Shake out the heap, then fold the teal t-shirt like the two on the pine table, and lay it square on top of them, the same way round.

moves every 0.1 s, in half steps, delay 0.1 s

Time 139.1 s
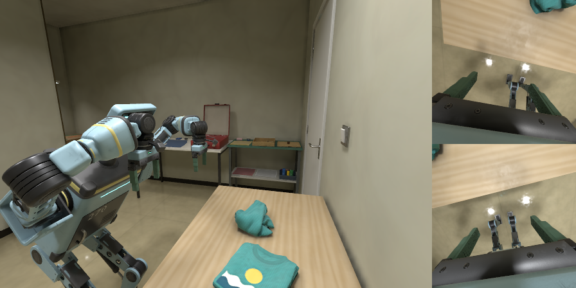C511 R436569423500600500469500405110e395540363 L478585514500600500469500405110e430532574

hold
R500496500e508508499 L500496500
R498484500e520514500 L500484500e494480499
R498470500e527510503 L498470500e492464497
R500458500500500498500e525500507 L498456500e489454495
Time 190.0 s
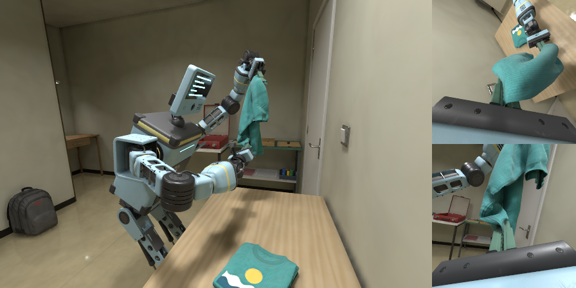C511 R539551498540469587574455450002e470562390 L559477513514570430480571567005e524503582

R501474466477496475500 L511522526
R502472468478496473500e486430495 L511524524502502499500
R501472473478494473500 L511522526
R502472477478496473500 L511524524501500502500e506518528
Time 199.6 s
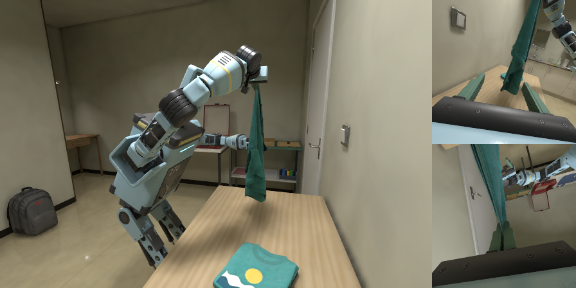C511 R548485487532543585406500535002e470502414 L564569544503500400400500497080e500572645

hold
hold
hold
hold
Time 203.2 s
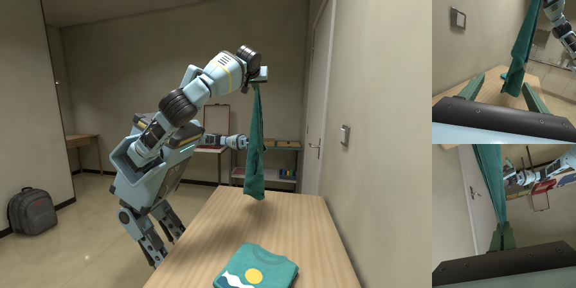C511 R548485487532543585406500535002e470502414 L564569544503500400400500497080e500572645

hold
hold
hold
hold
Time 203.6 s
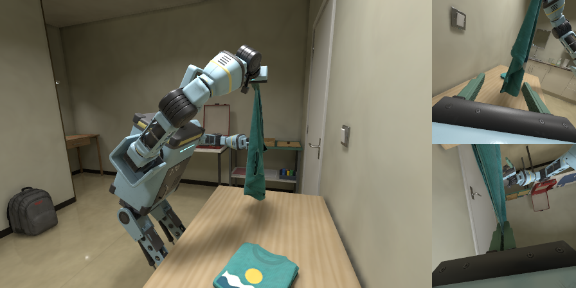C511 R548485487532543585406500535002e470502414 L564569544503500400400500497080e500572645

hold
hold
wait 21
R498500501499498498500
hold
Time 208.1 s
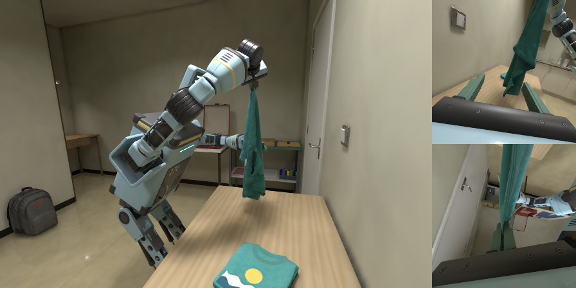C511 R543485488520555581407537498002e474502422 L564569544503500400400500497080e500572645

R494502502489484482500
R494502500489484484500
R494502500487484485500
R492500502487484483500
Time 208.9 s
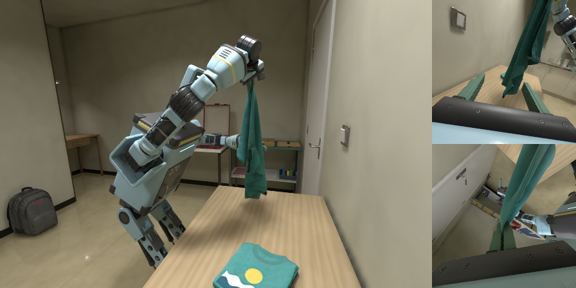C511 R541486489516565574423555468002e475499428 L564569545503500400400500497080e500572645

R494502502489484482500
R494500502487484483500
R494500502487484485500
R494500502487484485500
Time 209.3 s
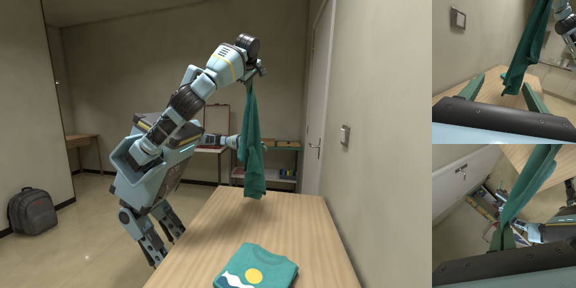C511 R539486489515569570435561454002e476498430 L564569544503500400400500497080e500572645

R494502502487484483500
R494502502487484483500
R494500502489484484500
R496500501489484484500
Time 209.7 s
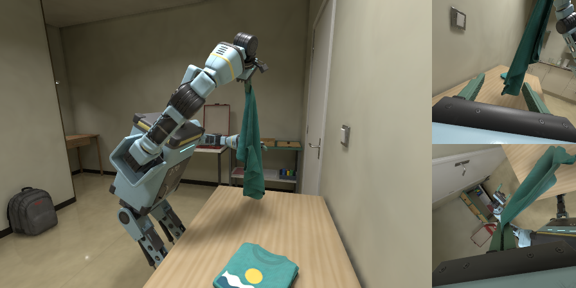C511 R538487490516574566449563441002e475497432 L564569544503500400400500497080e500572645

R496500499487484485500
R496500501487486485500
R496502501490486486500
R494502502490486486500
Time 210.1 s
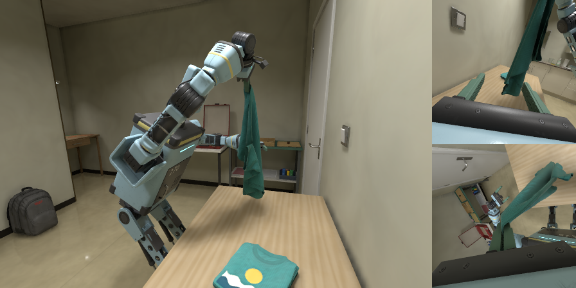C511 R537487490517577561463563431002e475496434 L564569545503500400400500497080e500572645

R496500501490488488500
R496500501492490488500e491492498
R496500501493490490500
R498500499493490490500
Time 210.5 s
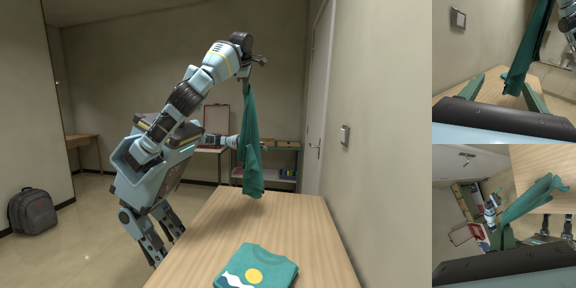C511 R537487490519579558476561424002e474495434 L564569545503500400400500497080e500572645

R498500501493490491500
R498500501493492491500
R498500501494494493500
R498500501496494493500
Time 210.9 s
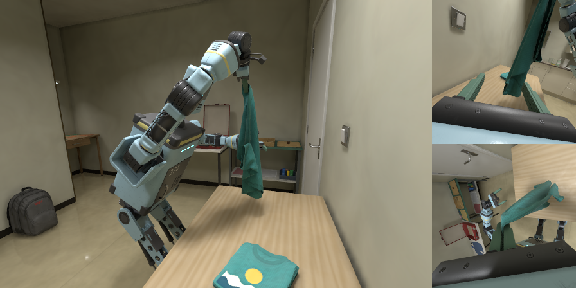C511 R536487490521581555484558420002e473494434 L564569545503500400400500497080e500572645

R498500501496494493500
R498500501496494495500
R498500501497496497500
R500500500497496497500
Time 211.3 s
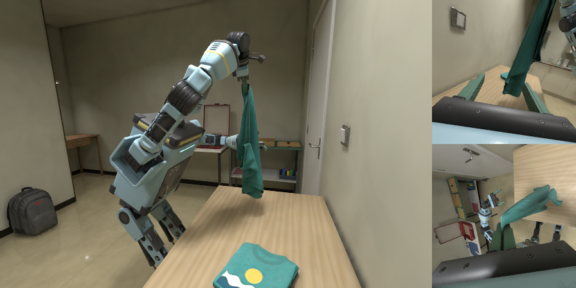C511 R536487490522581554490557418002e473494434 L564569544503500400400500497080e500572645

R500498500497496497500
hold
R498500501
hold
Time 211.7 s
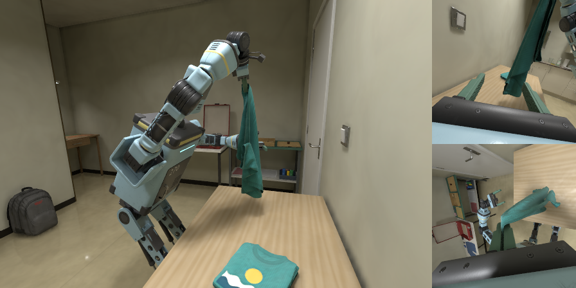C511 R536487490522582553493555417002e473494435 L564569545503500400400500497080e500572645

hold
hold
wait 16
L488496487498502501464
L475492470494506500500e500530492
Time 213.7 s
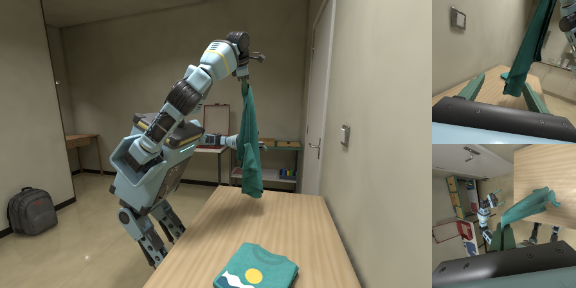C511 R536487490522582553493555417002e473494434 L564569544503500400400500497080e500572645

L457488450490510501500e506556478
L442486433488514501500e509572466
L436482426486514502500e511580458
L436482426484514502500e510584447
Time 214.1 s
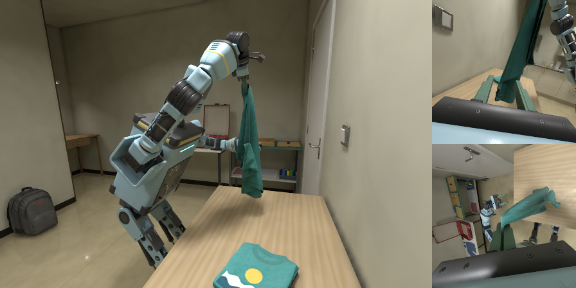C511 R536487490522582553493555417002e473494434 L555567534496494400400499504044e501582641

L436482426484514502500e512580439
L434482427486516502500e516564439
L434482427486516502500e520546445
L440482432486514502500e520534447
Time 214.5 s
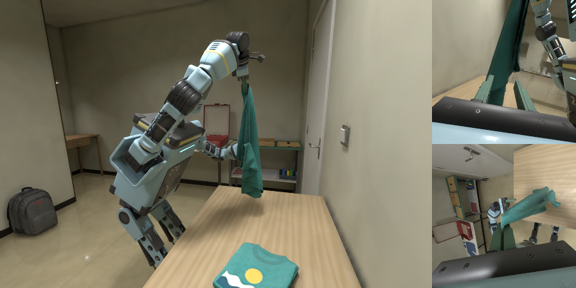C511 R536487490522582553493555417002e473494434 L541563518485482403401499516044e504599629

L452486445490512501500e517526456
L467492463494508500500e510516470
L485496483e505508486
Le501502498
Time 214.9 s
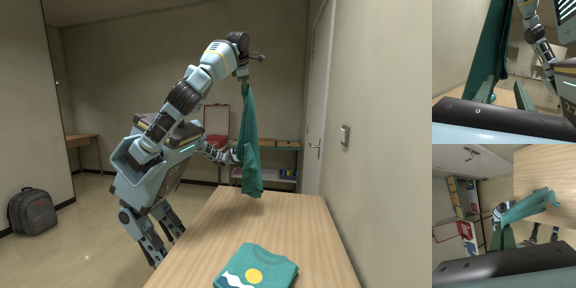C511 R536487490522582553493555417002e473494434 L530560506477475406403500524044e508605619

hold
L500500500
hold
hold
L503498489498500501500
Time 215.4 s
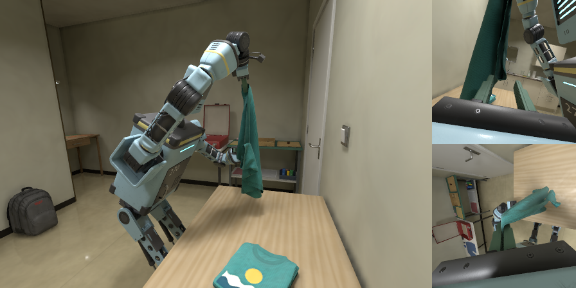C511 R536487490522582553493555417002e473494434 L530560505477474406403500524044e508605619

L504496478
L503494466
L501490460
L495488460
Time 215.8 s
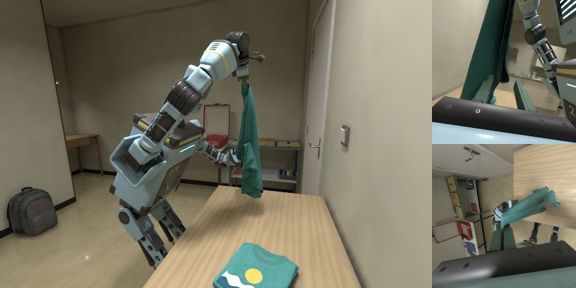C511 R536487490522582553493555417002e473494434 L530559501476474406403500524044e510606615

L491490461e527488476
L490490465
L493492473500500500500
L496496487
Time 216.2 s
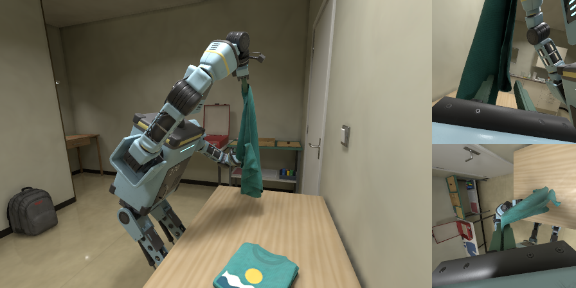C511 R536487490522582553493555417002e473494434 L529556492476474406403500524044e516604609

L499498496
hold
hold
hold
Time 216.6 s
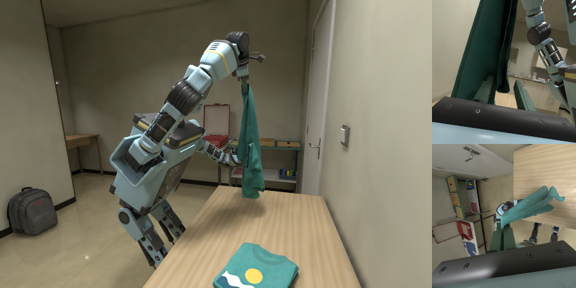C511 R536487490522582553493555417002e473494434 L528556491476474407403500525044e517604608

hold
hold
L502502501
hold
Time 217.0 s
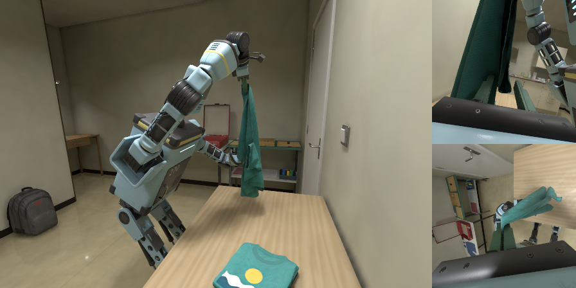C511 R536487490522582553493555417002e473494434 L528556491476474407403500525044e517604608

hold
hold
hold
hold
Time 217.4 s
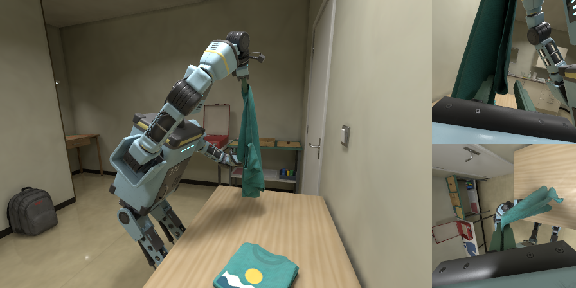C511 R536487490522582553493555417002e473494434 L528556491476474407403500525044e517604608

hold
hold
hold
hold
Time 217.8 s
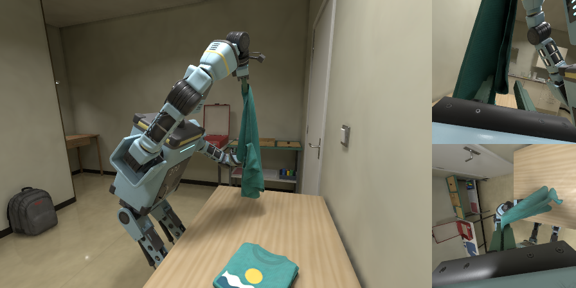C511 R536487490522582553493555417002e473494434 L528556491476474407403500525044e517604608

hold
hold
hold
hold
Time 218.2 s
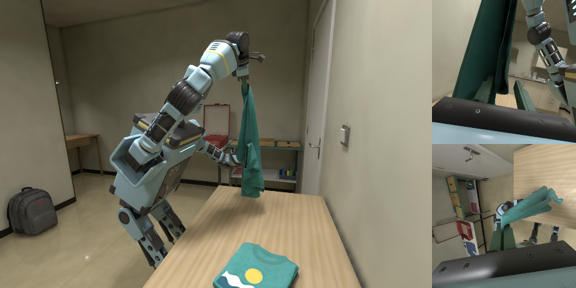C511 R536487490522582553493555417002e473494434 L528556491476474407403500525044e517604608

hold
hold
hold
hold
L495502497
